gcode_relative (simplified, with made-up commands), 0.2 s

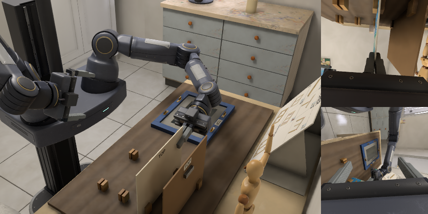R 373 -173 294, -10 88 -47, -6 47 88, 110. L 599 -27 144, 11 -96 -26, 99 12 0, 2. Base. Camera 1031 -652 794, -52 64 -56, 78 63 1

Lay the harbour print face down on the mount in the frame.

T2 G91 G1 X-1.8 Y9.2 Z22.7 A0.6 B0.2 C0.1 S0.5
